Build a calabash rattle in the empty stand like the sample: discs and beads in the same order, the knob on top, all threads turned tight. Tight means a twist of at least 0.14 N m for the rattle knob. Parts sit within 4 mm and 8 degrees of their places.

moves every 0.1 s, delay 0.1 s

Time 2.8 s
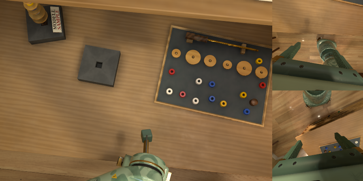C579 R595718217500600500404500528110e659666183 L506717236499600500596501471110e441668206

hold
B501503501
B503509503
R499500500 L499500500 B506519505
B509529508
B512538511
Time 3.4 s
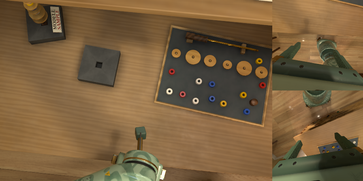C579 R590718220500600500404500527110e655666186 L501717239499600500596501472110e437668208

B514546514
B516553516
B518558517
B519563518
B519566519
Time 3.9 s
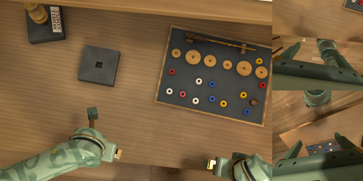C579 R560718238500600500402500522110e630666206 L471717251499600500597501477110e410668216

B520567520
B520566520
B520565519
B519562518
R500499499 B517557517
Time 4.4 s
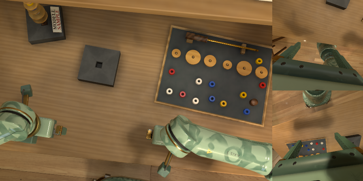C579 R521718258500600500401500515110e593666231 L431717265499600500599501484110e373668226

B515551515
B513544513
B511536511
B509527508
B506518505
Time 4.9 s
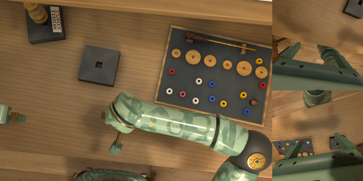C579 R493718270500600499400501510110e565666248 L402717273500600500599500489110e346668231

hold
hold
hold
hold
hold
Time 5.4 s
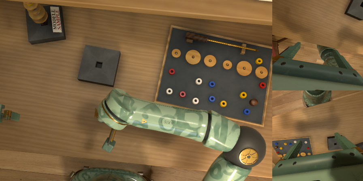C579 R491718271500600500400500509110e560666251 L400717274499600500599501489110e341668232

hold
hold
hold
R500504500e500505502 L500504500e499506503
R500512501e501513505 L500512501e498517506
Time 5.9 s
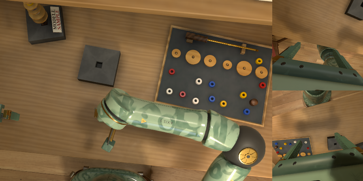C579 R490718271500600500400500509110e560666251 L399717274499600500599501489110e341668232

R500520501499500500500e502520507 L500520501499500500500e497526508
R500526501e502524509 L500526502e496531509
R500523501e502523509 L500523501e497529508
R500520499e502522508 L500520499e497527507
R500519499e502520508 L500519499e497526506
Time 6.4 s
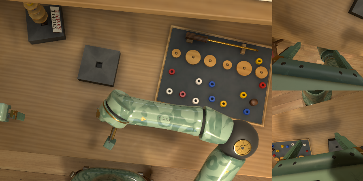C579 R490730272500600499400500509110e561676255 L399729275499600499599501489110e339680236

R500517500e502519507 L500517499e498524506
R500516499e502519507 L500516499e498524506
R500517498e502519508 L500517499e498525506
R500516498e501519508 L500517498e498523505
R500512498e501516507 L500512498e499517501
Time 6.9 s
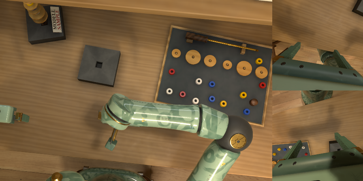C579 R490739272500600499400500509110e562687259 L399738274499600499599501489110e338694239

R500504498501500500500e501510504 L500504498501500500500e500508498
Re500503501
hold
hold
hold
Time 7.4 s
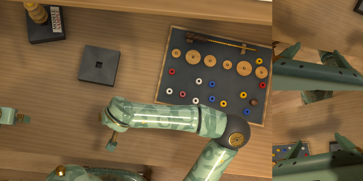C579 R490741271500600500400500509110e562691260 L399740274499600500599501489110e337698238

hold
R499499500500501501500
R498498503500505502500
R497497509500510503500
R495496514501515504500
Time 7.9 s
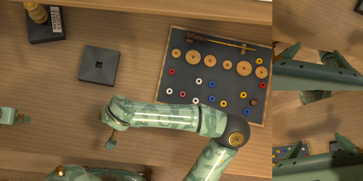C579 R490741273498600500401499514110e562691261 L399740274499600500599501489110e337698239

R494494518501519506500
R493492522500524508500
R494491527499530509500
R495490533499535510500e503513506
R497489538498539512500
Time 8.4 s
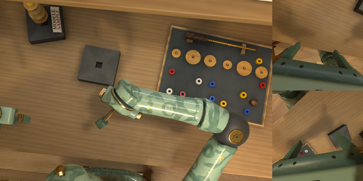C579 R487737285486599503418487555110e563694262 L399740274499600500599501489110e337698239

R500489541496542513500
R504489545494546514500
R508491548492549515500
R513493551491552516500
R519495553489554517500
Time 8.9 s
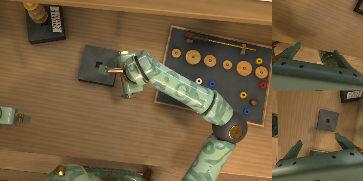C579 R488732308468594512490484598110e564701264 L399741274499600500599501489110e337698239

R526497553487555518500e504519504
R532501552485557518500e505522503
R538507551483557519500
R543511549482557519500
R547515545482556519500
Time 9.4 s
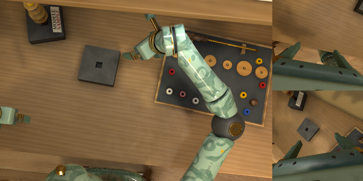C579 R505733336457587526579522558110e566711266 L399741274499600500599501489110e337699239

R550519540482555519500
R552523534482554519500
R554527529482552518500
R554529523483549518500
R552530518484546517500
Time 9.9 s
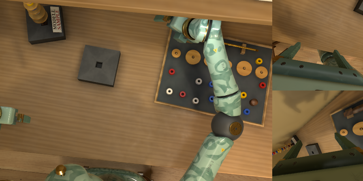C579 R532745355460583538574554459110e568720266 L399741274499600500599501489110e337699239

R550530513485543515500
R546530508486539513500
R541528504487535512500
R536525502489531510500
R531522500491526508500
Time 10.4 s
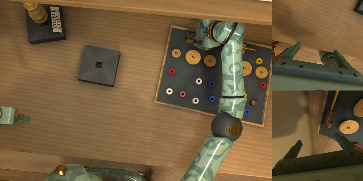C579 R556761360467585542510548413110e570726265 L399741274499600500599501489110e337699239

R525518498493521507500
R519514497495516505500
R513509498497511503500
R506504499
hold
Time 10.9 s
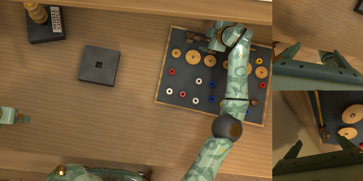C579 R567769360472586543477538410110e571730265 L399741274499600500599501489110e337699239

R500500499500500500500
hold
hold
R499499500
R499499500500500500460
R498501498500499500460
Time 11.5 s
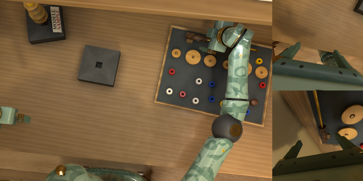C579 R567769359472586543477538410110e571730264 L399741274499600500599501489110e337699239

R496505497500499500460e501508498
R495510497500499500466
R495515497500499500500
R497517498500499499500
R498518499
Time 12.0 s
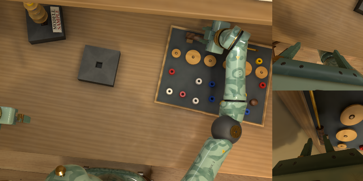C579 R565773359471586542479537410036e572734263 L399741274499600500599501489110e337698239

R499515499
R500512499
R501506500
R500503500500500500476
hold
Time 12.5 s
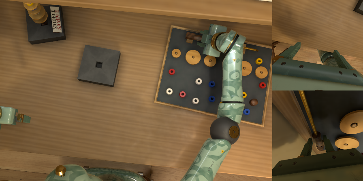C579 R565781358472586542479538410036e571737263 L399741274499600500599501489110e337698239

hold
hold
R500499499
R500488499 L500500506504499503500
R499473499500499500500 L499500515510498506500e505499509
R495456497498492494500 L501499525516498509500e507499516
